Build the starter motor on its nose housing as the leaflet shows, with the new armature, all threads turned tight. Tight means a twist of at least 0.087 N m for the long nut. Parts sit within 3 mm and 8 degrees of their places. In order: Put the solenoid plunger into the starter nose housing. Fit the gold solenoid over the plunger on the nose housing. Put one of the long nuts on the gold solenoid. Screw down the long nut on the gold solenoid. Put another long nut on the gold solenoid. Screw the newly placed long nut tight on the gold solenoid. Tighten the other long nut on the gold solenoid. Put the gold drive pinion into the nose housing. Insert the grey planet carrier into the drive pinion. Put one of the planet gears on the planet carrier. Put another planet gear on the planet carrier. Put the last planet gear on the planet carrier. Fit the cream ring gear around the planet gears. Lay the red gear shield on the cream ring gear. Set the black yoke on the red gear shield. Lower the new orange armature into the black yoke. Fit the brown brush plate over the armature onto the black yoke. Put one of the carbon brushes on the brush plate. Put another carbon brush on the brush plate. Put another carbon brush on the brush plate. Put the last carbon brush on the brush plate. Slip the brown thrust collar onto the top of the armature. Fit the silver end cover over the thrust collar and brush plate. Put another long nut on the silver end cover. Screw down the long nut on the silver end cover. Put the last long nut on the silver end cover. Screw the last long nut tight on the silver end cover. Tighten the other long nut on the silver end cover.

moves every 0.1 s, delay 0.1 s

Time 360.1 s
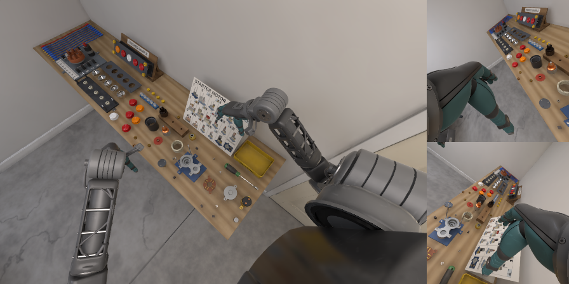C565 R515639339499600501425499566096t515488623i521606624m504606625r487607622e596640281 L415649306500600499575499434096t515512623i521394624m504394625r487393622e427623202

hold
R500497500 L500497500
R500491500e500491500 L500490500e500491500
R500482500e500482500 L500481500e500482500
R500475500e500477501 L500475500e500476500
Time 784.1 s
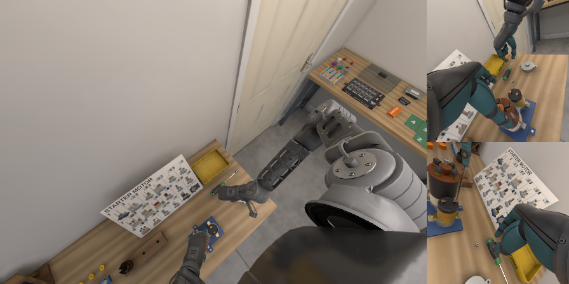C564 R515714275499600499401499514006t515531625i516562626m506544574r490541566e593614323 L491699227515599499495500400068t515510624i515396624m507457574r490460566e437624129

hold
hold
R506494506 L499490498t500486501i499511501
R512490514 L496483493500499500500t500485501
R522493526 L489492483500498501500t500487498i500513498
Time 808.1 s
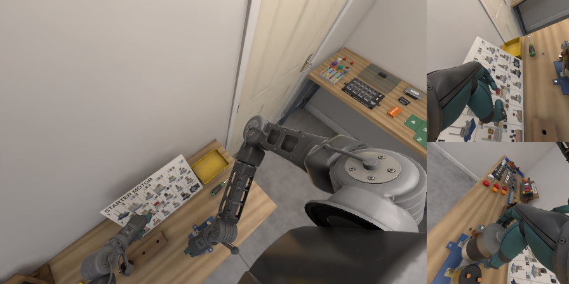C564 R486705229494600507417499444080t515499624i524594626m507594625r490540566e541624318 L428701244500600499464499407013t517473606i518433608m506456574r490460566e447637140

R501477500e497492507
R500485500e498494504
Re499498501
hold
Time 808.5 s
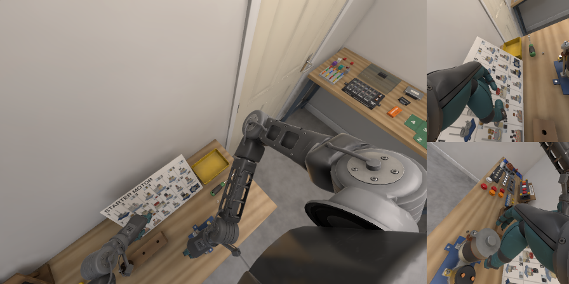C564 R486699229495600507417499445080t515499624i524594626m507594625r490540566e540621320 L428701244500600499464499407013t517473606i518433608m506456574r490460566e447637140

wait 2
Rt500499500i498502500m499495499
Rt500496500i496506500m498477492
Rt500492499i493509499m499456471
Rt500491499i493508498m500460457
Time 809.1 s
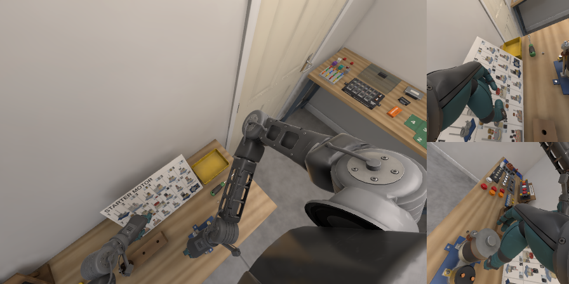C564 R486699229495600507417499444074t515494624i520601625m504566614r490540566e540621320 L428701244500600499464499407013t517473606i518433608m506456574r490460566e447637140

Rt500493499m502478462
hold
Rm500499492
hold
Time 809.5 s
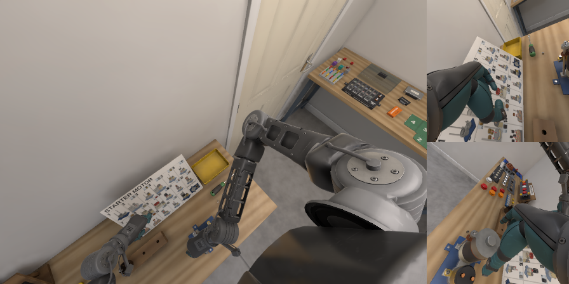C564 R486699229495600507417499444072t515488623i515606624m506544576r490540566e540621320 L428701244500600499464499407013t517473606i518433608m506456574r490460566e447637140

hold
Re513508497
Re526517494
R501500499e532520491 Le496498499
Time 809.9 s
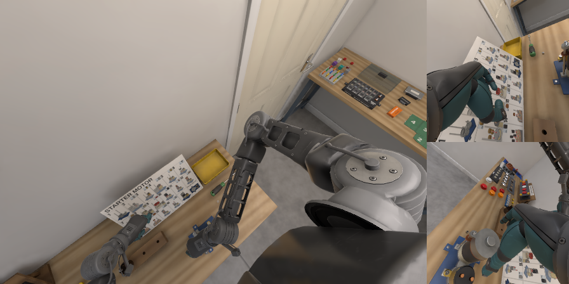C564 R486699229495600507417500444072t515488623i515606624m506544574r490540566e545624318 L428701244500600499464499407013t517473606i518433608m506456574r490460566e447637140

Re532519489
R500500500e531517487
Re530517485
Re530516483
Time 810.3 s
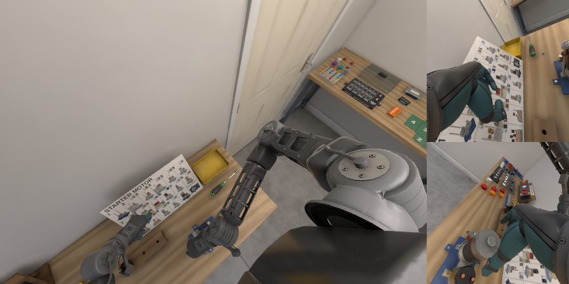C564 R486699229495600507417500444072t515488623i515606624m506544574r490540566e558632313 L428701244500600499464499407013t517473606i518433608m506456574r490460566e446637140

R500500499e529515481
Re528514480
Re527513479
Re526512477
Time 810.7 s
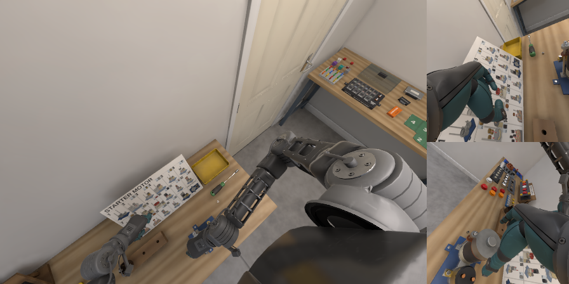C564 R486699229494600507417499444072t515488623i515606624m506544574r490540566e569638305 L428701244500600499464499407013t517473606i518433608m506456574r490460566e446637140

Re522509479
hold
R500500500
hold
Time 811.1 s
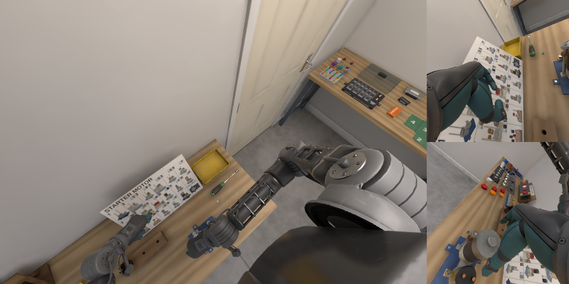C564 R486699229494600507417499445072t515488623i515606624m506544574r490540566e575640300 L428701244500600499464499407013t517473606i518433608m506456574r490460566e446637140

hold
hold
R500492501t500516502i500490502
R501485502500501500500t500517500i500489502
R504486511502503500500t500514497i500487500
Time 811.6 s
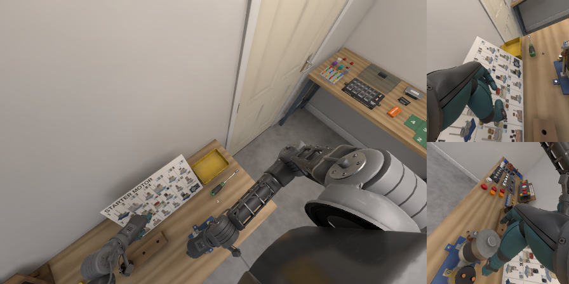C564 R486697229494600507417499445060t515497625i515599625m506544574r490540566e575640300 L428701244500600499464499407013t517473606i518433608m506456574r490460566e446637140

R509493520503504501500t500509492i500489493
R512501528503505502500t501511484i500489487
R513507532504506502500t501510486i501489484
R514511532504506501500t501511491i501490489
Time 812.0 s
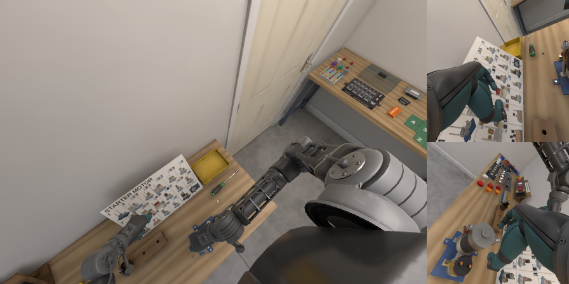C564 R490695238493599512413500450035t516513612i515582615m506544574r490540566e583636304 L428701244500600499464499407013t517473606i518433608m506456574r490460566e446637140

R514512531504506501500t501510497i502490495
R513512532504506502500t501511499i501491499
R513512531504506502500t499500499i500499499
R513512532504506502500t500502498i501496498m501499498r500500498
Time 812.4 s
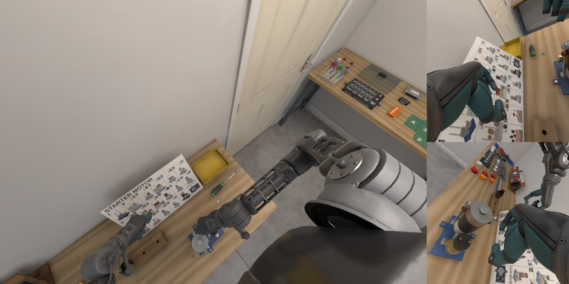C564 R495700252492598518409500458016t517526607i517570608m506544574r490540566e592630307 L428701244500600499464499407013t517473606i518433608m506456574r490460566e446637140

R514512532504506502500t501503500i501495500m501500500r500501500
R514513532504506502500t500500499i500495500m500500499r500500499
R513513531504506501500t500500501i500498501m500500501r500500501
R512516529504506501500t500502500i500498500
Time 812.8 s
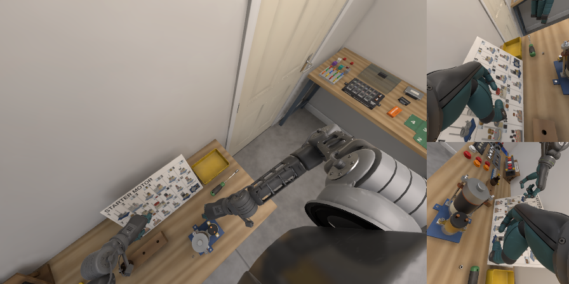C564 R501705265492597524406500466013t517526605i518565607m506544573r490540565e599625309 L428701244500600499464499407013t517473606i518433608m506456574r490460566e446637140

R511521527505506502500t501508498i501493497m500500498r500500498e508496498
R509527519504506502500t500501500i500498500m499500500r500500501
R506531513504506502500t500499501i499502501m500500501r500500501
R503535506503505501500i499504502
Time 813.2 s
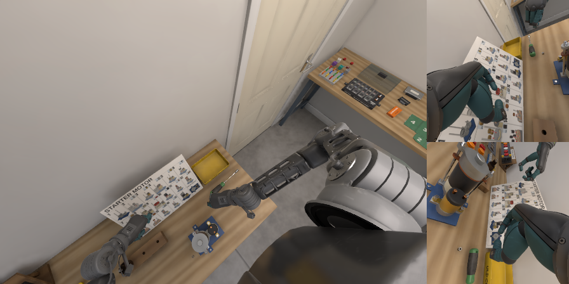C564 R505715276492595530403500474008t517530605i518562606m506543573r490540565e602626306 L428701244500600499464499407013t517473606i518433608m506456574r490460566e446637140

R501536502
R499536501501501500500
R500536500
R500534499
